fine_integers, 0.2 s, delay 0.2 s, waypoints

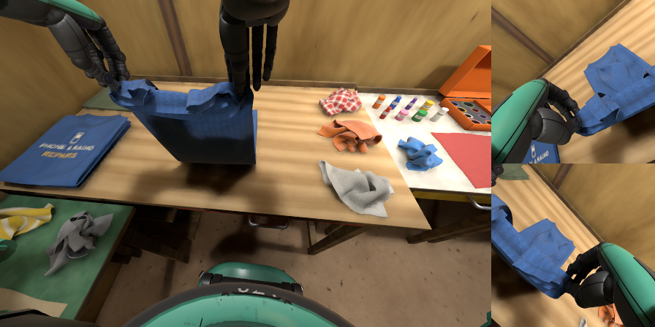R 389 44 1144, 0 0 -100, 97 23 0, 0, tips 18 45 122, 23 60 126, 4 59 126, -13 52 122, -28 54 109. L 391 264 1140, -1 1 -100, -100 1 1, 0, tips 17 -45 122, 22 -61 126, 4 -59 125, -12 -53 122, -28 -56 109. Base. Head 6 46. Camera 136 8 1281, 59 7 -80, 10 -99 -1
38874,4376,114369,19410,24662,45,0,1768,4526,12179,2338,6036,12620,380,5928,12594,-1261,5158,12185,-2796,5423,10939,39122,26366,113964,-22102,22309,146,0,1734,-4506,12172,2172,-6066,12556,433,-5865,12502,-1234,-5339,12154,-2806,-5556,10938,0,0,0,1007,7989

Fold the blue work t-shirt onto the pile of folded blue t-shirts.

38832,4355,114420,19394,24627,170,0,1947,7124,10758,1963,3970,11781,431,4843,12064,-1261,5153,12186,-2782,5515,10941,39068,26364,113943,-22059,22233,0,99,1887,-6996,10831,1949,-4129,11719,471,-4938,12079,-1235,-5334,12155,-2798,-5553,10939,3211,0,-9,1014,7987
